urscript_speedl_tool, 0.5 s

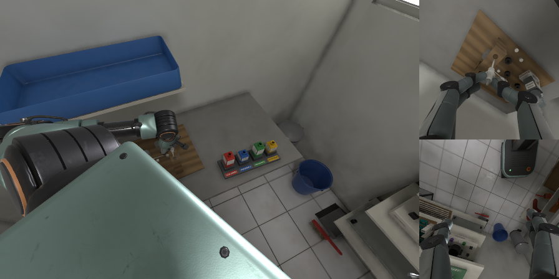R 517 507 -84, 0 100 0, -77 0 64, 126, tips 0 -75 146, 12 74 147, -12 74 147. L -170 643 412, -15 95 27, -50 16 -85, 10, tips 0 10 145, 12 -11 145, -12 -23 147. Base. Head 40 55. Camera 875, 0 82 57, 100 0 0

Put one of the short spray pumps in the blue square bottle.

speedl(in_tool([0.000, 0.000, 0.000, 0.00, 0.00, 0.00]), a=5) # right
rq_move(0) # right
set_thumb([0.000, 0.000, 0.000]) # right
set_index([0.000, 0.000, 0.000]) # right
set_middle([0.000, 0.000, 0.000]) # right
speedl(in_tool([0.069, -0.126, 0.000, 0.06, 0.13, 0.48]), a=5) # left
rq_move(255) # left
set_thumb([0.000, 0.000, 0.000]) # left
set_index([0.000, 0.000, 0.000]) # left
set_middle([0.000, 0.000, 0.000]) # left
set_base([0.000, 0.000, 0.000])
set_head([0.00, 0.00])
